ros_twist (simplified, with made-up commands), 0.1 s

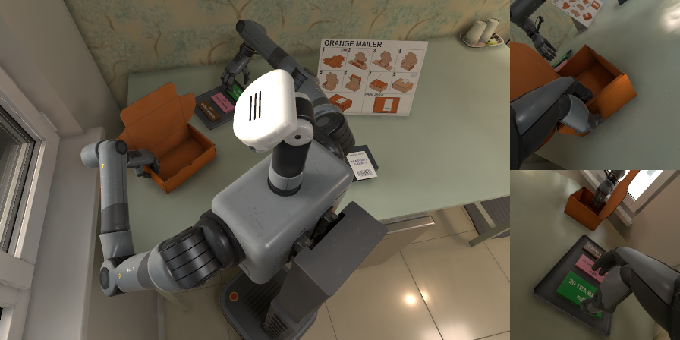R 648 -382 1078, -1 0 -100, 11 99 0, 64, tips 17 7 124, 27 87 125, 6 88 125, -16 88 121. L 534 135 1041, 0 0 -100, 1 100 0, 3, tips 17 -38 122, 25 -58 124, 6 -58 124, -13 -57 119. Base. Camera -128 257 1938, 39 -38 -84, -68 -73 2

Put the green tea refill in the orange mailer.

right_twist: {linear: {x: 0.000, y: -0.003, z: -0.077}, angular: {x: 0.00, y: 0.00, z: 0.00}}
right_gripper: {position: 0.064}
right_thumb: {thumb_x: 0.000, thumb_y: 0.000, thumb_z: 0.000}
right_index: {index_x: 0.000, index_y: 0.000, index_z: 0.000}
right_middle: {middle_x: 0.000, middle_y: 0.000, middle_z: 0.000}
right_ring: {ring_x: 0.000, ring_y: 0.000, ring_z: 0.000}
left_twist: {linear: {x: 0.000, y: 0.000, z: 0.000}, angular: {x: 0.00, y: 0.00, z: 0.00}}
left_gripper: {position: 0.000}
left_thumb: {thumb_x: 0.000, thumb_y: 0.000, thumb_z: 0.000}
left_index: {index_x: 0.000, index_y: 0.000, index_z: 0.000}
left_middle: {middle_x: 0.000, middle_y: 0.000, middle_z: 0.000}
left_ring: {ring_x: 0.000, ring_y: 0.000, ring_z: 0.000}
cmd_vel: {linear: {x: 0.000, y: 0.000}, angular: {z: 0.00}}
